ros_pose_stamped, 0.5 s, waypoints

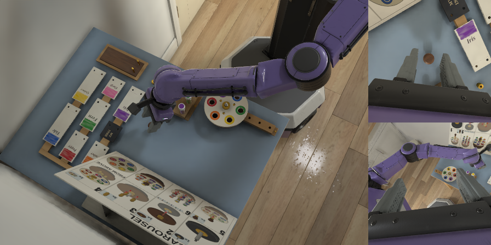R 356 -66 583, 24 75 -61, 83 -49 -27, 94. L 653 23 70, 40 -15 -91, -36 -93 0, 42. Camera 775 456 1137, -17 -31 -93, -75 66 -9
right_pose: {position: {x: 0.3558, y: -0.0658, z: 0.5825}, orientation: {x: -0.807, y: -0.395, z: -0.306, w: 0.316}}
right_gripper: {position: 0.0940}
left_pose: {position: {x: 0.6529, y: 0.0232, z: 0.0698}, orientation: {x: 0.960, y: -0.178, z: 0.214, w: 0.040}}
left_gripper: {position: 0.0424}

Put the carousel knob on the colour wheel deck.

right_pose: {position: {x: 0.3560, y: -0.0660, z: 0.5825}, orientation: {x: -0.807, y: -0.395, z: -0.306, w: 0.316}}
left_pose: {position: {x: 0.6526, y: 0.0228, z: 0.0374}, orientation: {x: 0.960, y: -0.178, z: 0.214, w: 0.040}}
